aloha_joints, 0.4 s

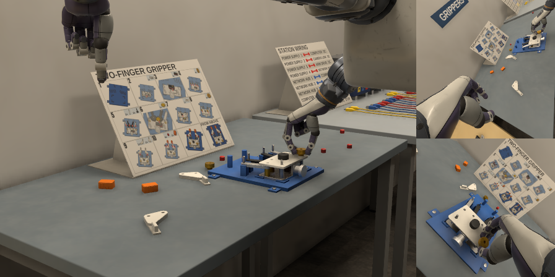R joints 49 53 -93 135 11 -71 75, 367 -123 867, 0 0 -100, 95 32 0, 18, tips 15 30 124, 24 63 125, 6 63 125, -10 43 56, -22 42 51. L joints 82 115 -74 112 120 -68 -41, 337 501 1130, 0 -1 -100, -82 58 0, 17, tips 15 -25 124, 15 -70 126, 7 -44 74, -10 -40 66, -22 -39 59. Torso joints 758. Base. Camera -401 1024 1233, 67 -70 -24, -72 -69 -2
[1.437, 2.008, -1.290, 1.947, 2.098, -1.190, -0.712, 0.18, 0.015, -0.025, 0.124, 0.015, -0.070, 0.126, 0.007, -0.044, 0.074, -0.010, -0.040, 0.066, -0.022, -0.039, 0.059, 0.852, 0.927, -1.624, 2.362, 0.192, -1.236, 1.316, 0.19, 0.015, 0.030, 0.124, 0.024, 0.063, 0.125, 0.006, 0.063, 0.125, -0.010, 0.043, 0.056, -0.022, 0.042, 0.051, 0.758, 0.000, 0.000, 0.000]

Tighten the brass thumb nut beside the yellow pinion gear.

[1.436, 2.008, -1.288, 1.949, 2.097, -1.191, -0.710, 0.18, 0.015, -0.025, 0.124, 0.015, -0.070, 0.126, 0.006, -0.044, 0.074, -0.010, -0.040, 0.066, -0.021, -0.040, 0.059, 0.689, 0.653, -1.476, 2.303, 0.122, -1.893, 1.827, 0.03, 0.017, 0.041, 0.121, 0.023, 0.057, 0.123, 0.006, 0.060, 0.124, -0.010, 0.043, 0.056, -0.021, 0.041, 0.052, 0.758, 0.000, 0.000, 0.000]
